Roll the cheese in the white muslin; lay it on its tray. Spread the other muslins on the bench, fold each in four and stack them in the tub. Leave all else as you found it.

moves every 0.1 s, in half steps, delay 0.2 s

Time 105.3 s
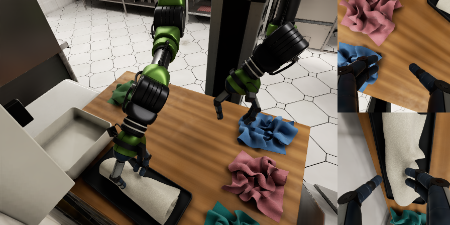C546 R466627313486596475556529578045t500468646i512530647m488530647e496571427 L542616354490598482401493513060t500539645i512462647m488462647e596606430

R506500509t500498500i500502500m500502500
R506502509t500493500i500507500m500508500
R506502509t500498500i500502500m500502500
R505502508t500493500i500507500m500507500
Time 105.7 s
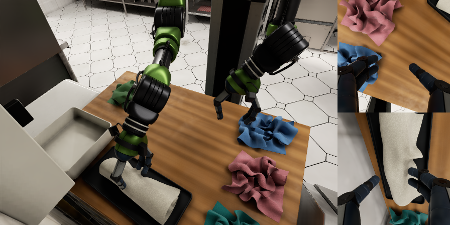C546 R467627314486596475556528578056t500463646i512536647m488536647e497572427 L542616354490598482401493513060t500539645i512462647m488462647e596606430

R505502508t500498500i500503500m500502500
R505502508t500495500i500506500m500506500
R504502505m500504500
R502504504
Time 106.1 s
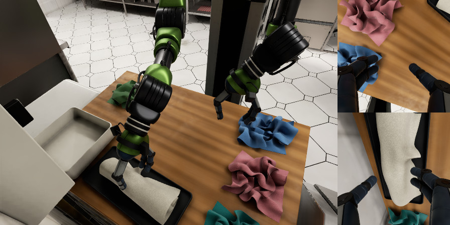C546 R468628315486596475556528578067t500457646i512541647m488541647e497573428 L542616354490598482401493513060t500539645i512462647m488462647e596606430

R501506503
R499512502
R498518499
R495522497
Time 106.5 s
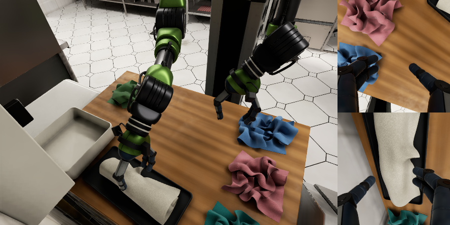C546 R468629315486596475556528578073t500454646i512545647m488545647e497573428 L542616354490598482401493513060t500539645i512462647m488462647e596606430

R495526497
R496528495
R496530495
R496526495500500500500
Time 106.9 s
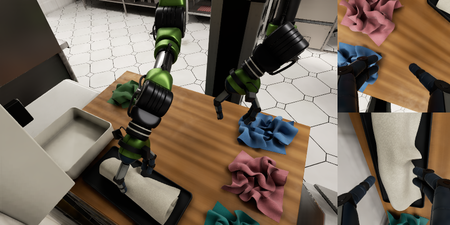C546 R468632314486596475557528578074t500454646i512545647m488545647e497572427 L542616354490598482401493513060t500539645i512462647m488462647e596606430

R497526498
R497520498
R497518501
hold
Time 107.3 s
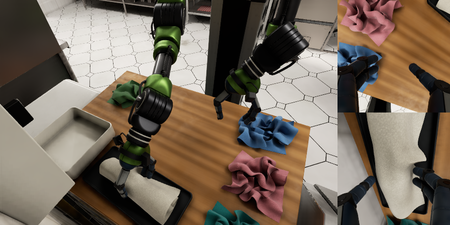C546 R467637313486596476557528578074t500454646i512545647m488545647e496567424 L542616354490598482401493513060t500539645i512462647m488462647e596606430

hold
hold
hold
hold
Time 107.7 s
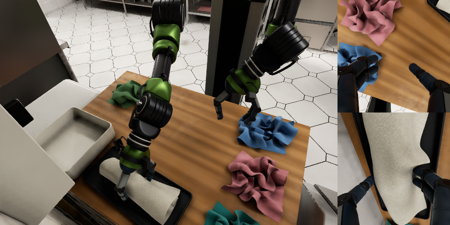C546 R467640312486596476557528578074t500454646i512545647m488545647e496564422 L542616354490598482401493513060t500539645i512462647m488462647e596606430

hold
hold
R500496507
hold
R500496507
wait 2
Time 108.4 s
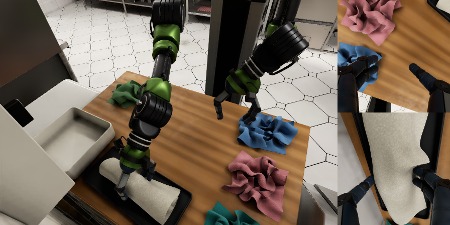C546 R467640313486596476557528578074t500454646i512545647m488545647e496565422 L542616354490598482401493513060t500539645i512462647m488462647e596606430

hold
Rt500502500i500498500m500498500
Rt500503500
Rt500501500m500499500
Rt500504500i500497500m500497500
Rt500502500
Rt500503500
Rt500508498i500493499m500494499
Rt500514498i500489499m500489499
Rt500519496i500485498m500485498
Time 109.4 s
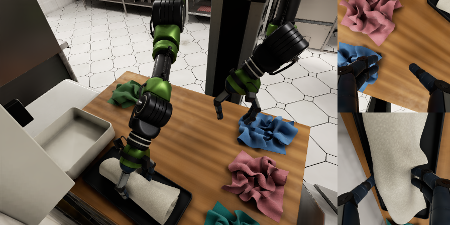C546 R467640313486596476557528578066t500458646i512542647m488542647e496565422 L542616354490598482401493513060t500539645i512462647m488462647e596606430

Ri500487498m500486498
Rt500510498i500490499m500489499
Rt500508499i500491499m500491499
Rt500499501i500499500m500499500
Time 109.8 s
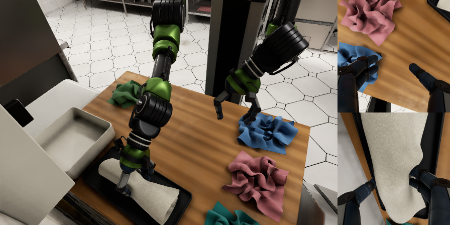C546 R467640313486596476557528578051t500468644i512535646m488536646e496565422 L542616354490598482401493513060t500539645i512462647m488462647e596606430

Rt500505500i500495500m500495500
Rt500511498i500491499m500491499
Rt500515497i500488498m500488498
Rt500512498i500490499m500490499
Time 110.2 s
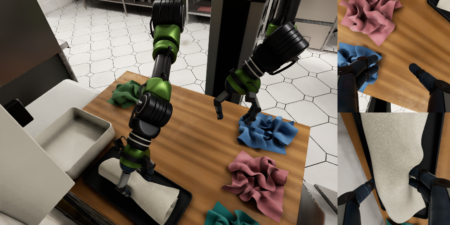C546 R467640313486596476557528578052t500467645i512535646m488536647e496565422 L542616354490598482401493513060t500539645i512462647m488462647e596606430

hold
Rt500511498
Rt500510498i500490498m500490498
Rm500491498
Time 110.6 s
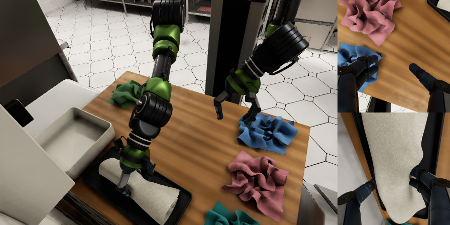C546 R467640313486596476557528578051t500468645i512536647m488536647e496565422 L542616354490598482401493513060t500539645i512462647m488462647e596606430

Ri500491498
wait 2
Rt500514497i500487498m500487498
Rt500519495i500483497m500483497
Rt500525492i500479495m500479495
Rt500526491i500477495m500477495
Rt500527490i500476494m500477494
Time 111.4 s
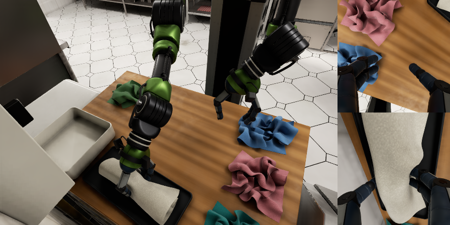C546 R467640313486596476557528578050t500468645i512535647m488536647e496565422 L542616354490598482401493513060t500539645i512462647m488462647e596606430

R501496506t500526491m500476494
hold
Rt500526491
hold
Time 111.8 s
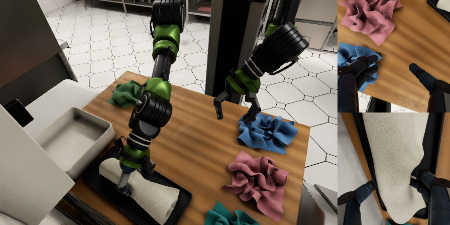C546 R467640313486596476557528578049t500470644i512536647m488536647e496565422 L542616354490598482401493513060t500539645i512462647m488462647e596606430

hold
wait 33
R500492504
R500490504
R500484504497500501500
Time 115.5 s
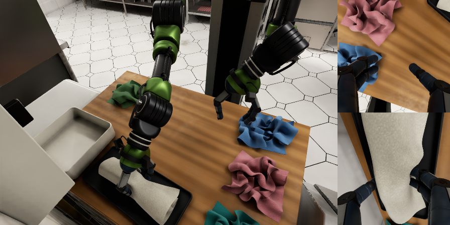C546 R467640313486596476557528578049t500470644i512536647m488536647e496565422 L542616354490598482401493513060t500539645i512462647m488462647e596606430

R498478503496500502500
R498472503493498503500
R495468504492498505500
R493468503494498506500
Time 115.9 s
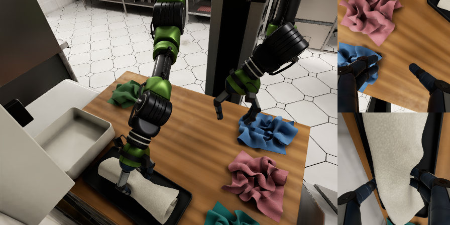C546 R467638313486596475556529577049t500470644i512536647m488536647e496567424 L542616354490598482401493513060t500539645i512462647m488462647e596606430

R489470498494498506500
R487474494495498504500
R487478491492498505500
R485484490492498505500
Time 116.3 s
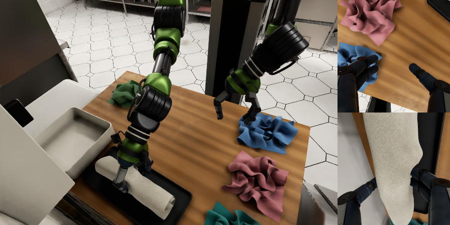C546 R465634312484594472555533577049t500470644i512536647m488536647e496571426 L542616354490598482401493513060t500539645i512462647m488462647e596606430

R487490491492498505500
R488494492494498506500
R490494494495498504500
hold
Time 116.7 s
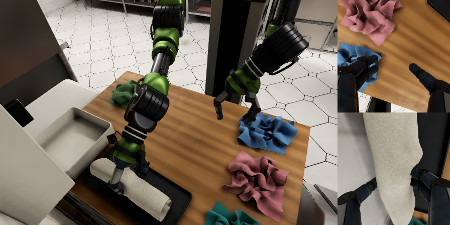C546 R463632310482593468553537576049t500470644i512536647m488536647e496570426 L542616354490598482401493513060t500539645i512462647m488462647e596606430

hold
hold
hold
hold
hold
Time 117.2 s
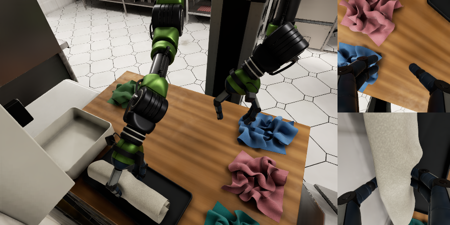C546 R462632309481592466552539576049t500470644i512536647m488536647e495569425 L542616354490598482401493513060t500539645i512462647m488462647e596606430

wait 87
R499492502499500502500
R497492501497500501500
R498494499496500502500
R499498502496500502500
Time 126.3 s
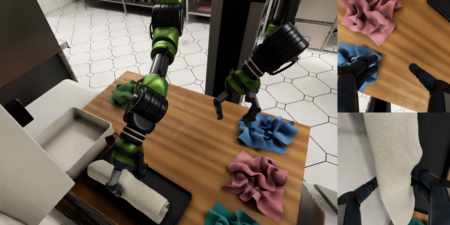C546 R462632309481592466552539576049t500470644i512536647m488536647e495569425 L542616354490598482401493513060t500539645i512462647m488462647e596606430

R501502506496500502500
R504506512496500502500
R507510514496500502500
R508512517
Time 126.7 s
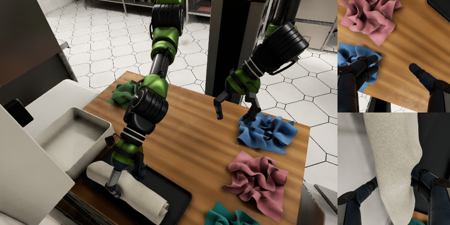C546 R462633308480591465552541576049t500470644i512536647m488536647e495569425 L542616354490598482401493513060t500539645i512462647m488462647e596606430

R508512517496500502500
R508510517
R510510518
R509510520
